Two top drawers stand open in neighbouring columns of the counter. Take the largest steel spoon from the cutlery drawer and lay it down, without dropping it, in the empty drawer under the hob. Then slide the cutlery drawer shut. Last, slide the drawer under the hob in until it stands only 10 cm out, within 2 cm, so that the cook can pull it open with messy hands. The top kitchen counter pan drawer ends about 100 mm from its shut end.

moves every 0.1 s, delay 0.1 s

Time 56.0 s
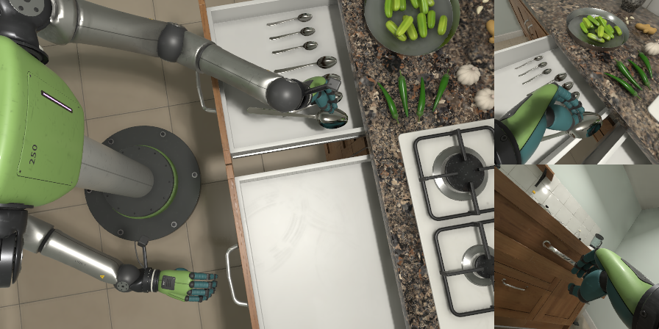C583 R471792205578563493562422494019t515530624i521564625m504564625r488565622l472567609e347756244 L550756314552575460481464409000t515458624i524448625m507447626r490458556l478458551e452740352

L488499450500517499500e501500488
L488501449500517499500e500502485
L487502449500517500500e501501483
L488501450501517499500e502499483
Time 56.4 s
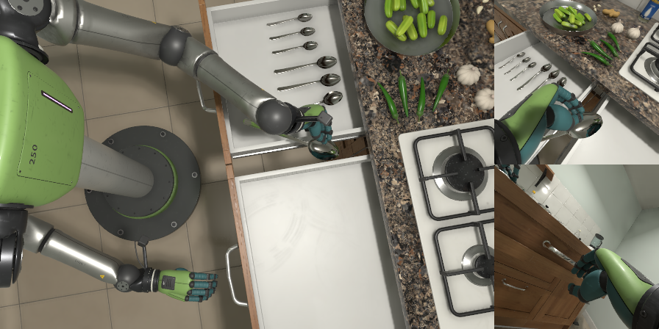C583 R471792205578563493563422494019t515530624i521564625m504564625r488565622l472567609e347756244 L545754292541575449459465416000t515458624i524448625m507447626r490458556l478458551e453739348

L488500451501517499500e503498483
L488500450500517499500e503497481
L488500449500517499500e503496479
L488501450500516499500e504495478
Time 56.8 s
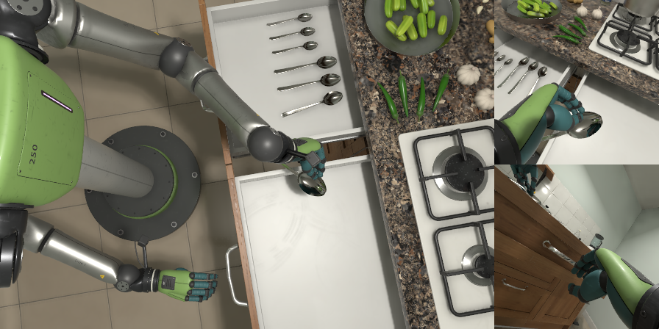C583 R471792205578563493563422494019t515530624i521564625m504564625r488565622l472567609e347756244 L539755270528575441439466428000t515458624i524448625m507447626r490458556l478458551e454738340

L488500449500517499500t505473487i497509496m498516490r500499500e508489482
L487501449500517500500e515480488
L488501449500517500500e520473489
L488501448500517499500e520469486
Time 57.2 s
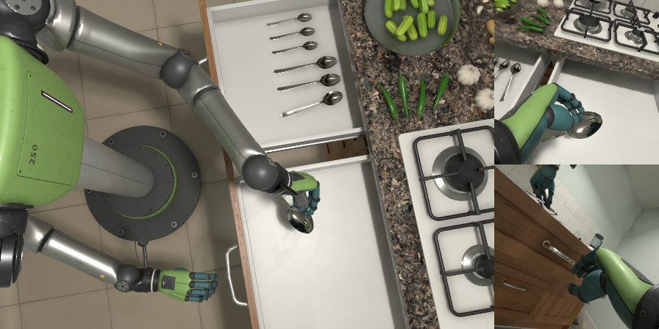C583 R471792205577563493563422494019t515530624i521564625m504564625r488565622l472567609e347756244 L533755248513575436423467446000t515458624i524447625m505448625r490457556l478458551e458733332

L488501450501517499500e518467482
L487502450501517500500e516466477
L488508454500516500500e511469475
L489517461500515500500e506475475
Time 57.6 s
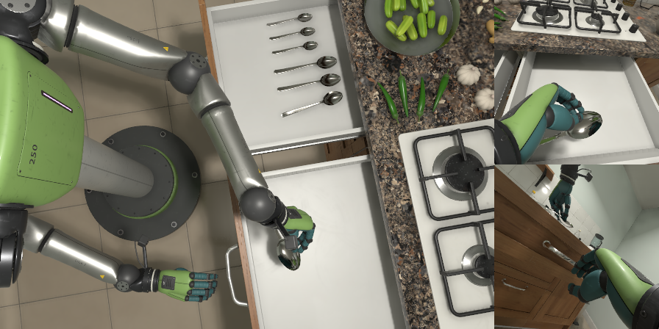C583 R471792205577563493563422494019t515530624i521564625m504564625r488565622l472567609e347756244 L526756225497576435411469467000t515458624i524447625m505448625r490457556l478458551e465719324

L492532476500511500500e502485482
L494543491500507500500e497499489
L497547501500505500500i497511495m500514492e492511493
L497545504500503500500e490517494
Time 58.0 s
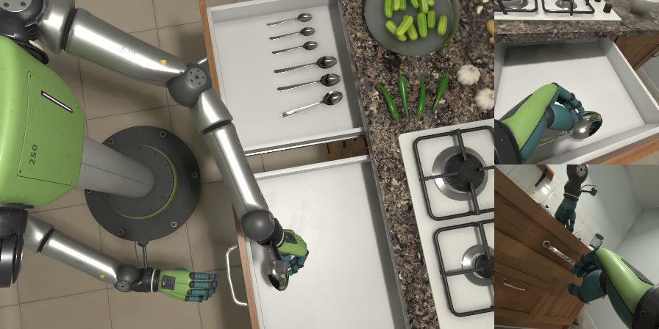C583 R471792205577563493563422494019t515530624i521564625m504564625r488565622l472567609e347756244 L522769214487576437406469482000t515458624i524447625m505448625r490457556l478458551e466713316

L498535503500502500500
L499526502t503473487m496515491
L500519501
L499516500
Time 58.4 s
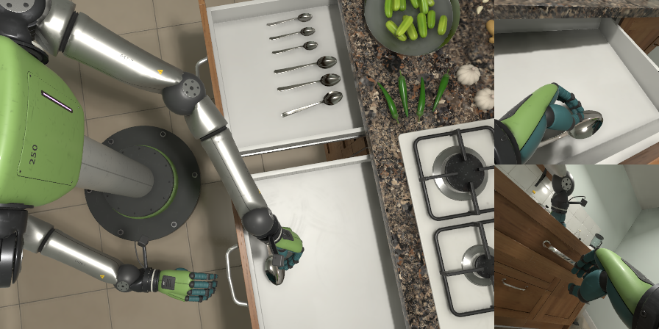C583 R471792205578563493562422494019t515530624i521564625m504564625r488565622l472567609e347756244 L522785215484576437406469486000t517458624i523446625m509448625r490457556l478458551e462719313

L499514500
L500512501t501480491i499509496m498511494
Lt500493498i500503499m499503499
L500502500t500501500i499500500m501499500
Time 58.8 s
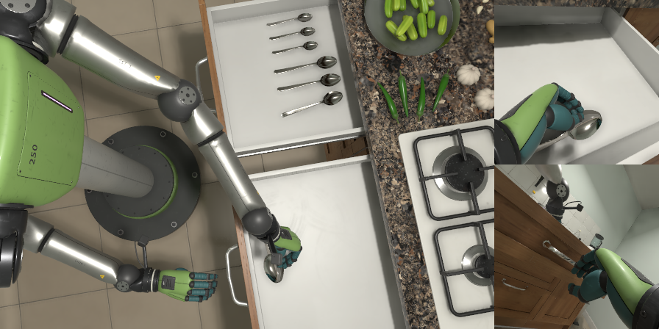C583 R471792205578563493562422494019t515530624i521564625m504564625r488565622l472567609e347756244 L521791216484576437406469486000t517458624i523446625m506449624r490457556l478458551e459722310

Lt500501500i499499500m501498500
Lt500502500i499499500m501498500
Lt500502500i500498500m500497500
Lt499506500i500495500m501493500r500501501l500501501
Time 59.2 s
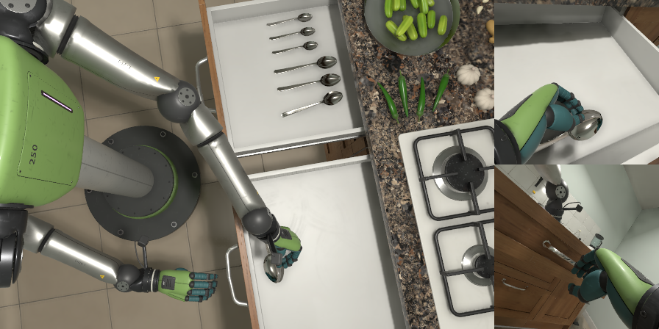C583 R471792205578563493562422494019t515530624i521564625m504564625r488565622l472567609e347756244 L521791216484576437406469486000t517460625i523443626m507447625r490457556l478458551e459722309

Lt499509499i501491499m500490500r500500503l500500503
Lt499508500i501493500r500502506l500501504
Lt499505500i501497500r500501503
Lr500503504l501502504
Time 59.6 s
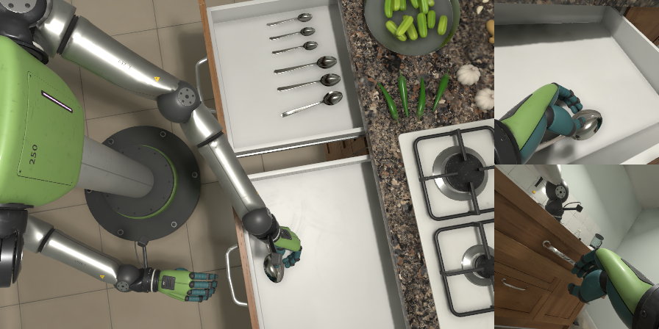C583 R471792205578563493562422494019t515530624i521564625m504564625r488565622l472567609e347756244 L521791215484576437406469486017t516468624i523436625m507438624r490458559l478459554e459722309

L500500500t499501500m499498501r500502504
L500499500m499497501l501501503
L501499500
L502498501m500498501r500499501l500500502
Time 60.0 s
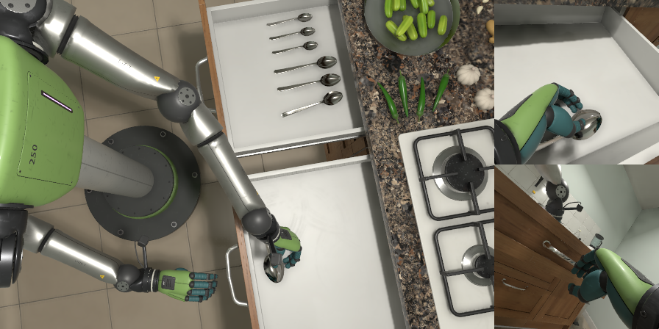C583 R471792205578563493562422494019t515530624i521564625m504564625r488565622l472567609e347756244 L521791215484576437406469486020t515470624i524436625m506436625r490461565l479461558e459722310

L502498501m500498501r500499501
L502498501m500500501
L502498500m500501500
L501499500
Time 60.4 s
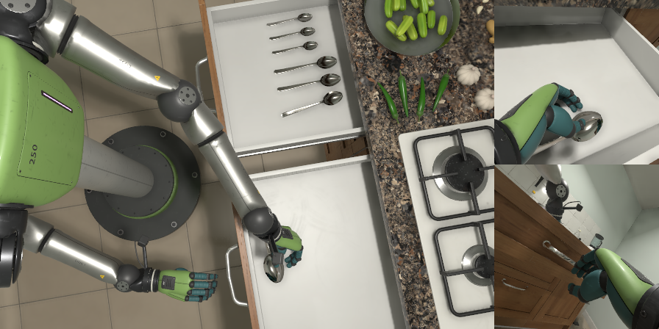C583 R471792205578563493562422494019t515530624i521564625m504564625r488565622l472567609e347756244 L522790216484576437406469486020t515471624i524436625m506435626r490460566l478461560e459721310

hold
hold
L502493501
L504485504500500499500
L502473509502500496500e515489523
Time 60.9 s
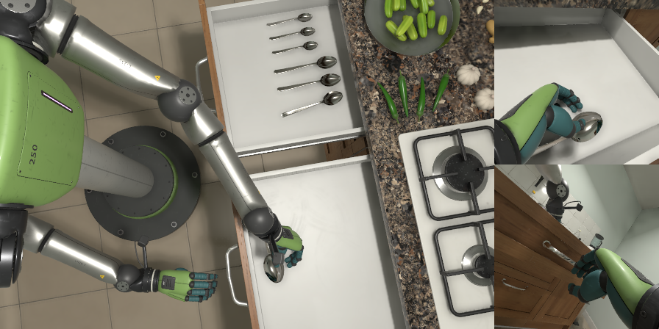C583 R471792205578563493562422494019t515530624i521564625m504564625r488565622l472567609e347756244 L523789216484576437406469486020t515471624i524436625m506435626r490460566l478461560e460721310

L498464514504500494500e519485532
L494456518505499492500e519483535
L490453521506499490500e517481535
L484456526507499488500e515481536
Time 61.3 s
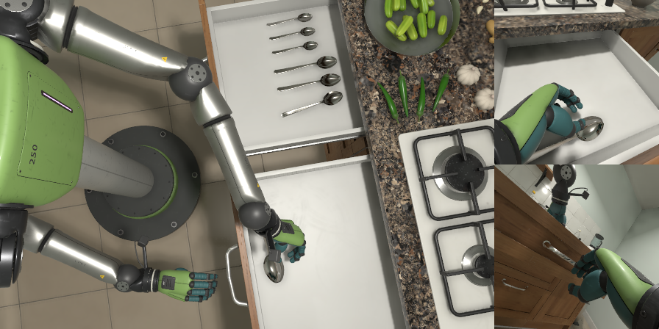C583 R471792205578563493562422494019t515530624i521564625m504564625r488565622l472567609e347756244 L523774221492580441404478484020t515471624i524436625m506435626r490460566l478461560e467715322

L480464531508499488500
L474475536509498487500
L468486539509498486500
L465495540509499485500e501497529
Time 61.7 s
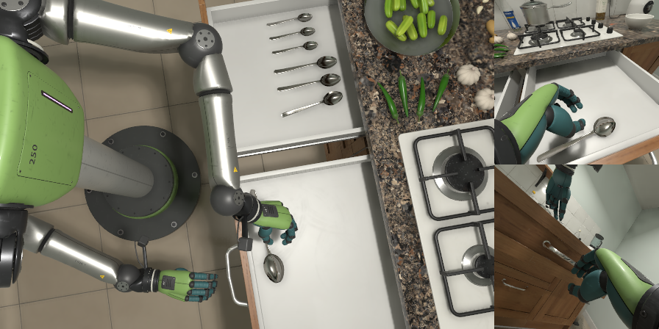C583 R471792205578563493562422494019t515530624i521564625m504564625r488565622l472567609e347756244 L515759235509586451402499480020t515471624i524436625m506435626r490460566l478461560e472709338

L465502541509499486500e499499525
L464504541509498486500e497502522
L464505541509498486500e496505518
L465505540509498486500e496505515
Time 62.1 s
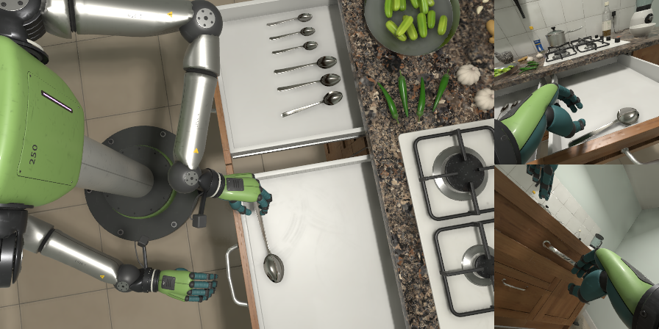C583 R471792205578563493562422494019t515530624i521564625m504564625r488565622l472567609e347756244 L501758253530588462405524479020t515471624i524436625m506435626r490460566l478461560e472709350

L464506541509498486500e496506512
L464506541509498486500e496507509
L464506541510498486500e494511508
L466505540509498487500e486524514
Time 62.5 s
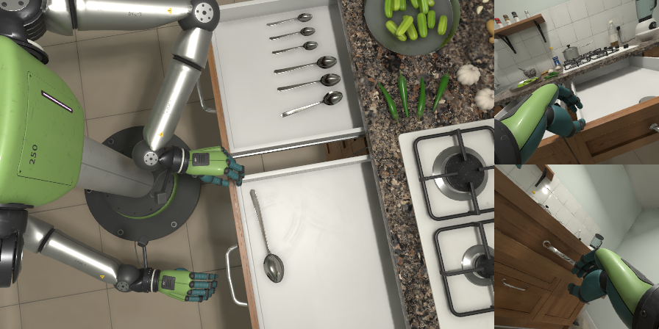C583 R471792205578563493562422494019t515530624i521564625m504564625r488565622l472567609e347756244 L486759271550583474413546481020t515471624i524436625m506435626r490460566l478461560e470711356

L467505538508498487500e466549531
L466506540509497486500e446563544
L465506542509497485500e440554544
L465506543509497485500e443538542
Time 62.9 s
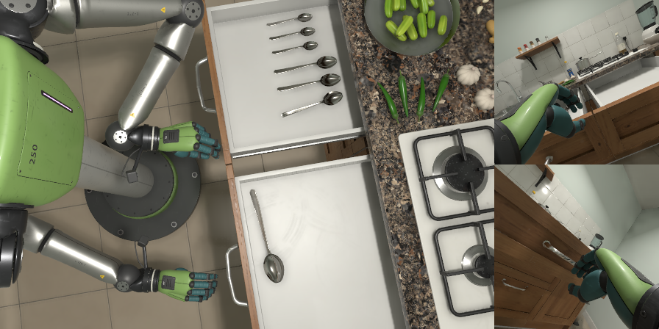C583 R471792205578563493562422494019t515530624i521564625m504564625r488565622l472567609e347756244 L472761289566574486425564486020t515471624i524436625m506435626r490460566l478461560e457729368

L465507542509498485500e447524539
L467510541509498486500e449515538
L469515543508498488500e446508540
L475522542507498493500e446501539
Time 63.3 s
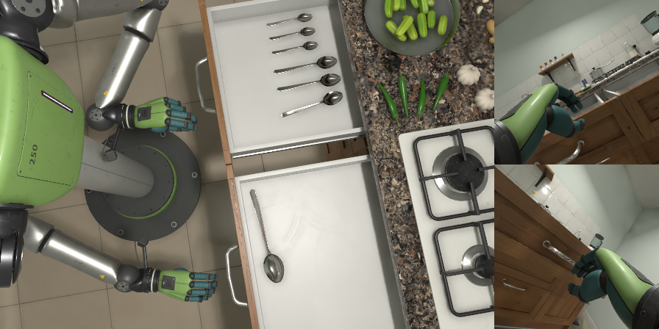C583 R471792205578563493562422494019t515530624i521564625m504564625r488565622l472567609e347756244 L458763308580560497440580493020t515471624i524436625m506435626r490460566l478461560e434740386

L482529539505499497500e450495535
L489535536503500501500e455491530
L494540535501500504500e460490525
L497538530500500506500e471491517
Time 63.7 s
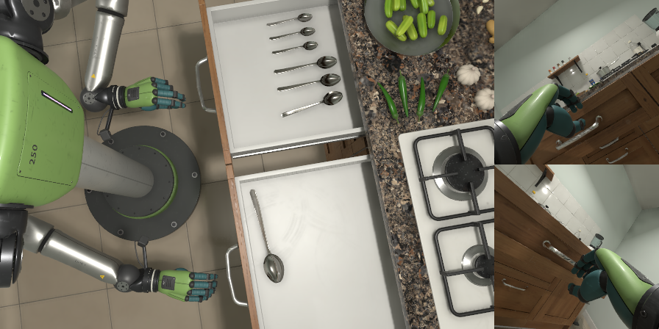C583 R471792205578563493562422494019t515530624i521564625m504564625r488565622l472567609e347756244 L450775325583555502445583499020t515471624i524436625m506435626r490460566l478461560e413739402

L499535525500500506500e484492511
L500526518500500505500
L500517512500500504500
L499508506
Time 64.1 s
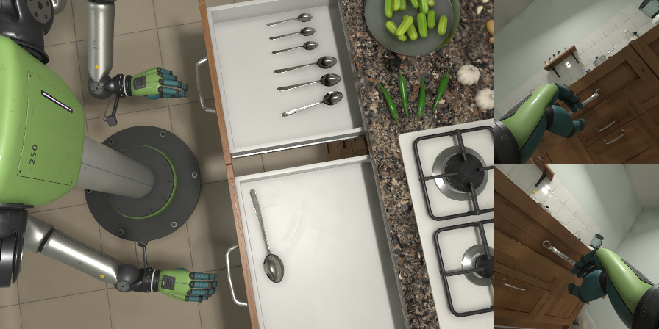C583 R471792205578563493562422494019t515530624i521564625m504564625r488565622l472567609e347756244 L450790336579561502439579499020t515471624i524436625m506435626r490460566l478461560e405736407

hold
hold
hold
L505499500
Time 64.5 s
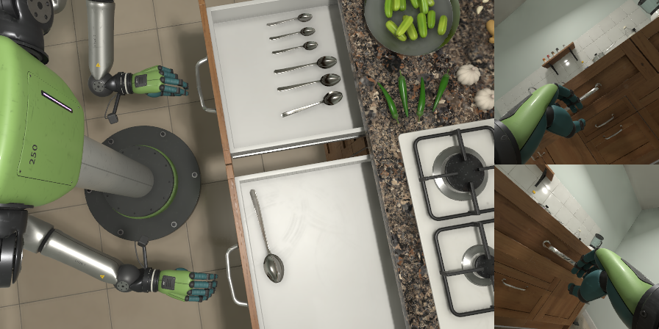C583 R471792205578563493562422494019t515530624i521564625m504564625r488565622l472567609e347756244 L449792338578563502437578499020t515471624i524436625m506435626r490460566l478461560e404735408

L511499501
L516500502
L518500503
L523500504
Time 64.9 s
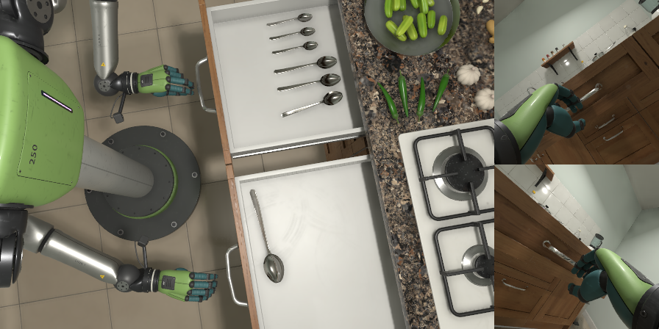C583 R471792205578563493562422494019t515530624i521564625m504564625r488565622l472567609e347756244 L454792339578563502437578499020t515471624i524436625m506435626r490460566l478461560e406734408

L527500505
L537502507500499499500e515496500
L543502508m500495502e517496498
L548502508500499499500m500494502e517496498
